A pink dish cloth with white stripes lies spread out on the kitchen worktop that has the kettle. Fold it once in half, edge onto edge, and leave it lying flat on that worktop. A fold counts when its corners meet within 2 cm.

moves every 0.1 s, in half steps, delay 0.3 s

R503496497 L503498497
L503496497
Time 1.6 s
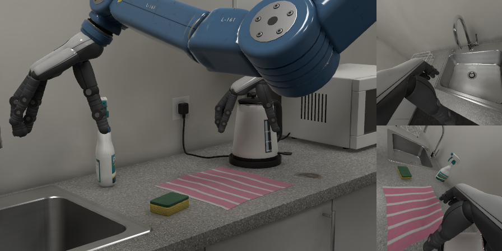C512 R544595691499600500400499506136t521485675i530648677m506649678r482650673l460647646e670477697 L435562546499600500600501493136t521515675i530352677m506351678r482350673l460353646e536518455

hold
Re493502505 Le495502506
R503496497e495504506 Le493508507
Re495506506 Le492512506
R501494499e493504507 Le490512507
Re495506509 Le490512507
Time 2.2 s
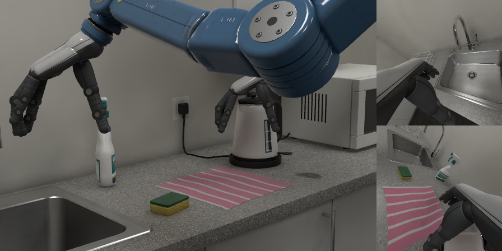C512 R544595691499600500400499506136t521485675i530648677m506649678r482650673l460647646e670477697 L435562546499600500600501493136t521515675i530352677m506351678r482350673l460353646e536518455

Re495508509 Le490516507
Re496510507 L501496499e488518508
Re498512509 Le488520508
Re498514509 Le486522506
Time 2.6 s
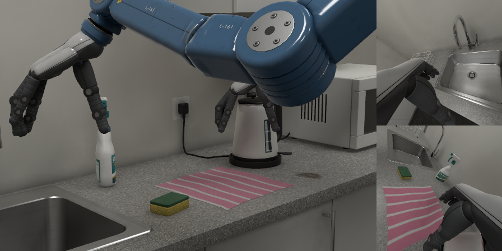C512 R544595691499600500400499506136t521485675i530648677m506649678r482650673l460647646e672479698 L435562546499600500600501493136t521515675i530352677m506351678r482350673l460353646e535521455

Re499516507 Le486524506
Re499518507 Le485526508
Re500520506 Le485526508
Re500522506 Le485526508
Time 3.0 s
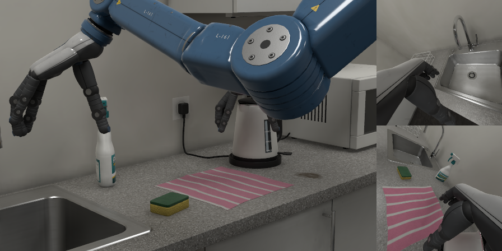C512 R544595691499600500400499506136t521484675i530648677m506649678r482650673l460647646e673482698 L435562546499600500600501493136t521515675i530352677m506351678r482350673l460353646e533526455

Re502524504 Le483526509
R501496499e503528503 Le483526509
Re503530503 Le483526509
Re504532501 Le483526509
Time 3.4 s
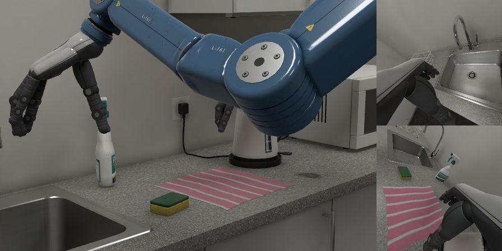C512 R544595691499600500400499506136t521484675i530648677m506649678r482650673l460647646e676487698 L435562546499600500600501493136t521515675i530352677m506351678r482350673l460353646e531532455

Re506538500 Le485526511
Re506544497 Le485524511
Re506544497 Le485522511
Re504544498 Le485522511
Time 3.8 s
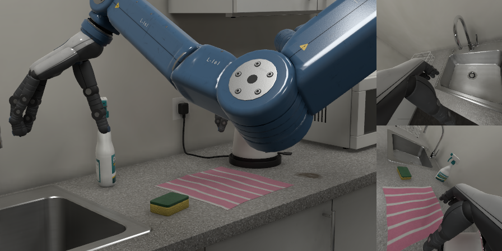C512 R544595691499600500400499507136t521484675i530648677m506649678r482650673l460647646e679493697 L435562546499600500600501493136t521515675i530352677m506351678r482350673l460353646e528537455

Re503542500 Le485522511
Re501542499 Le485522511
Re500542500 Le485522511
Re500542500 Le485522511
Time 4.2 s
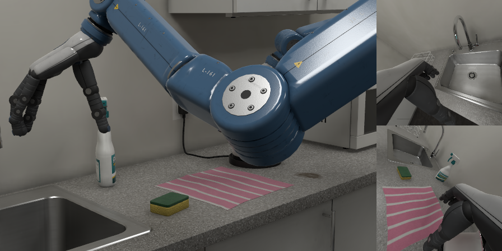C512 R544595691499600500400499507136t521484675i530648677m506649678r482650673l460647646e682503696 L435562546499600500600501493136t521515675i530352677m506351678r482350673l460353646e526543456

R503498497e499540501 Le485522511
Re497540503 L503498497e485522511
Re496536504 Le486520512
Re494532503 Le489516512
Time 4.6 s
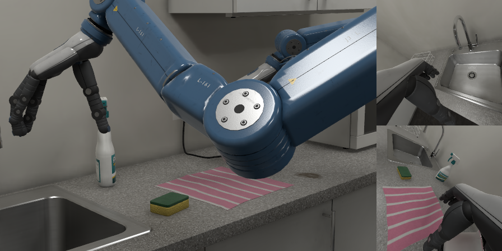C512 R544595691499600500400499507136t521484675i530648677m506649678r482650673l460647646e684512695 L435562546499600500600501493136t521515675i530352677m506351678r482350673l460353646e523548457

Re493524505 L501498499e490510510
Re493520505 Le492508509
R503500497e492516506 Le493508507
Re493512505
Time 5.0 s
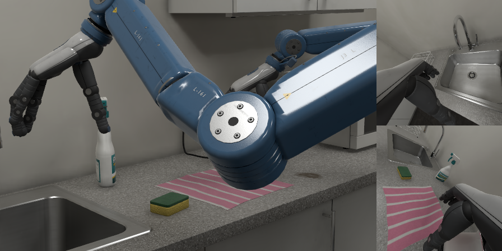C512 R544595691499600500400499507136t521484675i530648677m506649678r482650673l460647646e686520694 L436562546499600500600501493136t521515675i530352677m506351678r482350673l460353646e521552458

R501500499
hold
hold
R503498497
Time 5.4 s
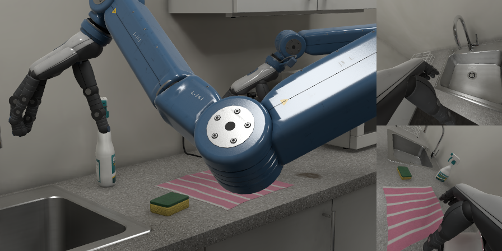C512 R544595691499600500400499507136t521484675i530648677m506649678r482650673l460647646e686524694 L435562546499600500600501493136t521515675i530352677m506351678r482350673l460353646e519554458

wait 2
L504500498
R501500499500504500500t500503501i500497501m500496500r500496500l500497501e494514500 L513504515500504500500t500497501i500503501m500504500r500504500l500503501e494494500
R503502500500508500500t500507501i500493501m500493500r500493500l500495503e494526497 L524506533501508501500t500493501i500507501m500507500r500507500l500505503e488482495
R503504500500512500500t500510501i500490501m500490500r500490500l500493504e497532494 L538510554503512500500t500490501i500510501m500510500r500510500l500507504e483468492
R501504499501514501500t500511500i500490500m500489500r500490500e494530495 L548512569503514500500t500489500i500510500m500511500r500510500e489478509
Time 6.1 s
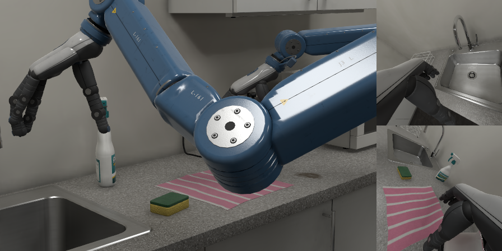C512 R544595691499600500400499507136t521484675i530648677m506649678r482650673l460647646e686524694 L435562546500600500600500493136t521515675i530352677m506351678r482350673l460353646e519554459

R503506497501516501500t500510500i500491500m500489500r500489500l501494503e494532495 L557518583504518498500t500490500i500510500m500511500r500511500l501506503e499500534
R503508500500518500500t500510500i500490500m500489500r500489500l501494503e493534493 L562522592504520498500t500490500i500510500m500511500r500511500l501506503e503516549
R504508501500518500500t500510500i500490500m500490500r500489500l500492503e491536492 L562522595504520498500t500490500i500510500m500510500r500511500l501508503e506518555
R501508501500518500500t500511500i500489500m500489500r500490500l500491503e490536490 L562520595503520500500t500489500i500510500m500511500r500511500l500509503e506516555
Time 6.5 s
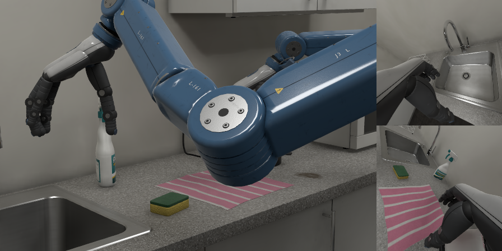C512 R544596692499600500401499514121t521495677i530637678m506639678r482639673l460640650e686530692 L442565556499600501599501486122t522505677i530363678m506362678r482361673l460360650e517550457

R501508499501520501500t500511500i500489500m500489500r500490500l500493503e490538490 L562520595504520498500t500489500i500510500m500511500r500511500l500507503e508514556
R501508499500520500500t500511500i500489500m500489500r500489500l500493502e487538491 L563522594504520498500t500489500i500511500m500511500r500511500l500507502
R503506500501520499500t500510500i500489500m500489500r500489500l500491501e488540489 L563522594504520498500t500490500i500511500m500511500r500510500l500508501
R503506500501518499500t500510500i500490500m500489500r500489500l500490500e485538489 L565522595506522500500t500490500i500511500m500511500r500510500l500510500
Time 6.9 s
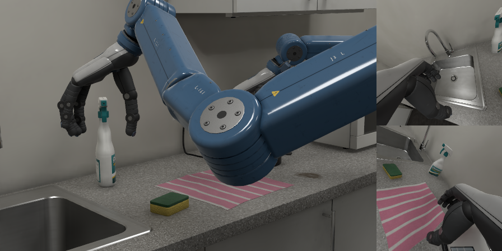C512 R544598692499600500404499527095t521508677i530624678m506625678r482625673l461630653e686537690 L454569576500600503596500472095t522492677i530376678m506375678r482375673l461370653e518553467

R501508499501518501500t500510500i500495500m500495500r500495500l500490499 L563522597506522500500t500490500i500505500m500505500r500505500l500510499
R500508500501518501500t500508500i500495500m500495500r500495500l500490500 L562520595506520500500t500492500i500505500m500505500r500505500l500510500e505496554
R503508500500520500500t500502500i500496500m500496500r500496500l500496500 L562518595506520500500t500498500i500504500m500504500r500504500l500504500e486462542
R503506500500520500500t500498500i500499500m500499500l500495500 L562518592506520500500t500502500i500501500m499500500r500504500l500505500e473436535
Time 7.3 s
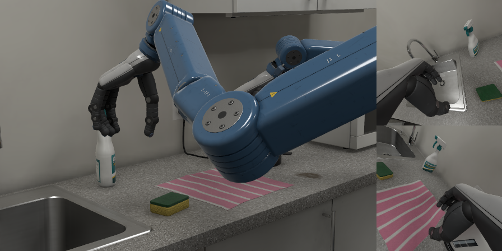C512 R545600693500600500408500540068t521521677i530610678m506610678r482611673l461619655e685546686 L467574596502600504591500458068t522479677i530390678m506390678r482388673l461381655e520555478

R501508499500518500500t500508499i500495499m500498499 L562520592506520500500t500492499i500505499m500502499e470422538
R501508499503518500500t500501500i500499500m500499500l500499500 L560520594506520500500t500499500i500501500m500501500l500501500e474416546
R503508500501520499500t500503500i500497500l500499500 L560518594506520500500t500497500i500503500m500501500l500501500e482422554
R503508500500520500500t500498500i500501500 L560520594507518498500t500503500i500499500m500501500e501456566
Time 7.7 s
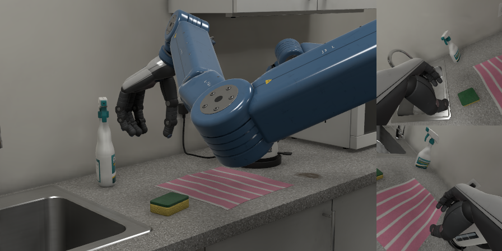C512 R544603693499600500415499553057t521527677i530605678m506605678r482606673l461610655e684550685 L479579616503600506584501445057t522473677i530395678m506395678r482394673l461390655e518549487

R501510501500518500500t500499500l500499500 L559528590507518498500t500501500e518494571
R501516501501518501500 L556544584506518500500e531520570
R501528501500514500500 L545570563e535536559
R503538500501510499500 L533592544503504500500e537548545
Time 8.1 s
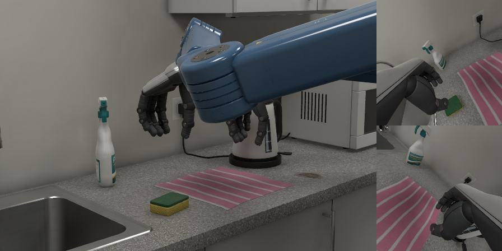C512 R544605694499600500423499564052t521530676i530603678m506604678r482605673l461608655e681553685 L491584636504600507575501434053t521470676i530397678m506395678r482395673l461392655e515535498

R503548500 L521606527e537554534
R501548499 L516604523e538552530
R503544500 L513594518e536546525
R503536500 L513578515e532538524
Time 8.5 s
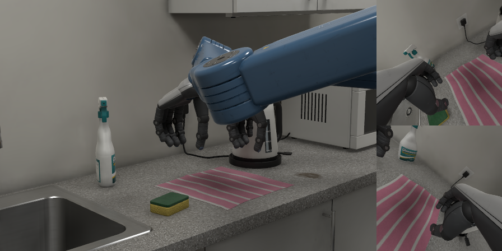C512 R544611695500600500430500571054t521529676i530604678m506604678r482605673l461607655e679556684 L501598650506600507569501428054t521471676i530396678m506396677r482395673l461392655e521540510

R503528500 L510560510e526530522
R501520499 L509542505e522522518
L503522500e513512512
R503500497 Le507504510
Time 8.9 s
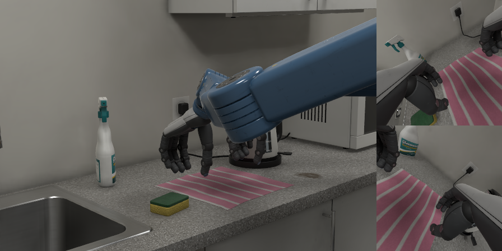C512 R544620695500600501430500572054t521529676i530604678m506604678r482605673l461607655e679559682 L503617655506599508569501428054t521471676i530396678m506396677r482395673l461392655e528549515

L500498497
hold
R501498499
hold
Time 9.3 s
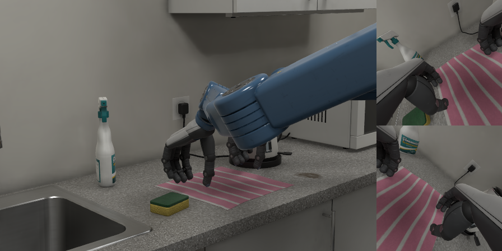C512 R544623695500600501430499572054t521529676i530604678m506604678r482605673l461607655e680560681 L504624656506599508569502428054t521471676i530396678m506396677r482395673l461392655e530552516

hold
R503494497 L504494496
hold
hold
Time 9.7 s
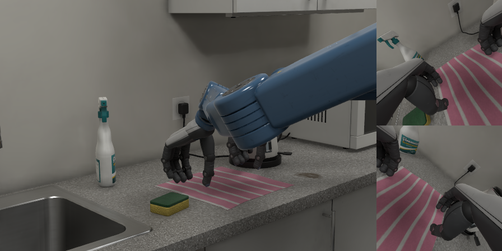C512 R544623695500600501430499572054t521529676i530604678m506604678r482605673l461607655e680560681 L504623656506599509570502428054t521471676i530396678m506396677r482395673l461392655e530552516

hold
hold
R503506503 L501506501
R505520507499500501500 L500518508501500501500
R505530510 L502528513
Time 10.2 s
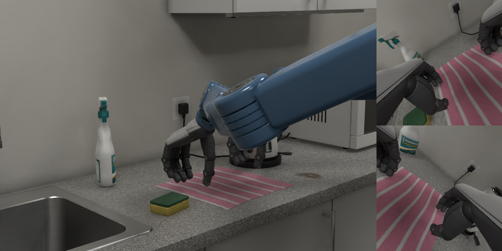C512 R544623695500600501430499572054t521529676i530604678m506604678r482605673l461607655e680560681 L504623656506599509570502428054t521471676i530396678m506396677r482395673l461392655e530552516

R505530510 L503528511
R503524506500502500500 L503524506
R504520501 L501520501
R503512497 L501512499
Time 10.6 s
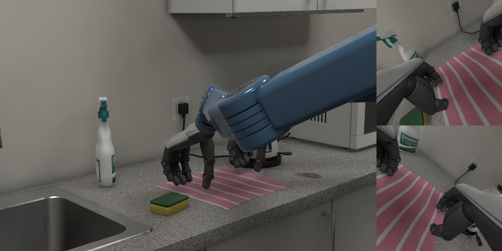C512 R545627696500600500430500572054t521529676i530604678m506604678r482605673l461607655e680561680 L504627658506599509569503428054t521471676i530396678m506396677r482395673l461392655e532553518

R503508497 L503506497
R501504499 L503502497
R501502499 L503504497
R501502499 L503504500
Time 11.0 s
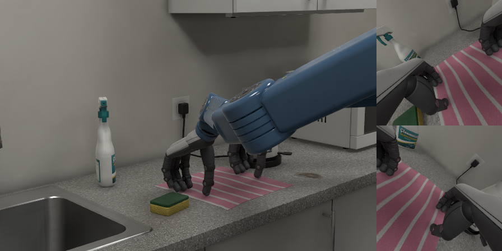C512 R545631697500600500431500572054t521529676i530604678m506604678r482605673l461607655e680562679 L504631659506599509569503428054t521471676i530396678m506396677r482395673l461392655e534555520

R503504497
hold
L503502497
Lm500500501
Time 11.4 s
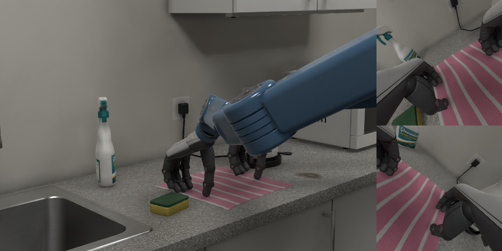C512 R545632697500600500431500572053t521529676i530604678m506604678r482605673l461607655e680563679 L504632659505599509569503428054t521471676i530396678m506396677r482395673l461392655e535556520

Lm500499501
hold
Ri501501501m500501501 Lt500501501
Rt500499501
Rt500501500i500500501m500499500r500498500l500498500 Lt500499500i500501500m500501500r500502500l500502500
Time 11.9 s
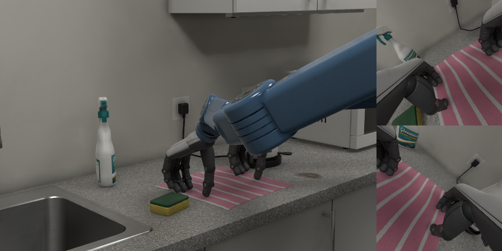C512 R545632697499600500431499572053t521529676i530604678m506604678r482605673l461607655e680563679 L504632659505599509569503428054t521471676i530396678m506396678r482395673l461392655e535556520

R503502497t500505500i500496500m500495500r500495500l500495500 Lt500496500i500504500m500505500r500505500l500505500
Rt500505500i500494500r500495500l500495500 L501502499t500495500l500505500
Rt500505500i500493500m500495500r500495500l500495500 Li500504500m500505500r500505500l500505500
Rt500504500i500494500m500495500r500495500l500495500 Lt500495500i500504500m500505500r500505500l500505500
Rt500504500i500493500m500495500r500495500l500495500 Lt500495500i500504500m500505500r500505500l500505500
R504502498t500504500i500493500m500495500r500495500l500495500 Lt500495500i500504500m500505500r500505500l500505500
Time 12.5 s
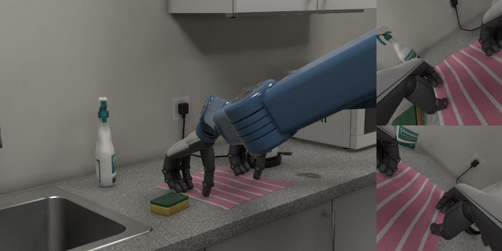C512 R545632697499600500431499572047t521532677i530601678m506600678r482601673l461603655e680563678 L504632659506599509569503428048t521469677i530399678m506400678r482399673l461397655e535556520

Rt500504500i500493500m500495500r500495500l501495500 Lt500495500i500504500m500505500r500505500l500505500
Rt500505500i500493500m500495500r500495500l501495500 Lt500495500i500504500m500505500r500505500l500505500
Rt500505500i500493500m500495500r500495500l500495500 Lt500494500i500504500m500505500r500505500l500505500
Rt500505500i500493500m500495500r500495500l500495500 Lt500494499i500504500m500505500r500505500l500505500
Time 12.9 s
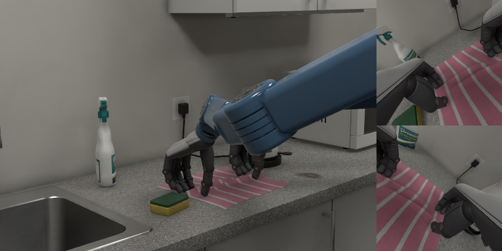C512 R545632697499600500431499572036t521537677i530593679m506594678r482595673l460597655e680563679 L504632659506599509569503428038t521464677i530404678m506406678r482405673l461403655e535556520

Rt500505500i500493499m500495500r500495500l500495500 Lt500494499i500504500m500505500r500505500l500505500
Rt500505500i500493499m500495500r500495500l500495500 Lt500495500i500504500m500505500r500505500l500505500
Rt500505500i500494500m500495500r500495500l500495500 Li500504500m500504500r500505500l500505500
Rt500506500i500495500m500495500r500495500l500495500 Lt499497500i500504500m500504500r500505500l500505500
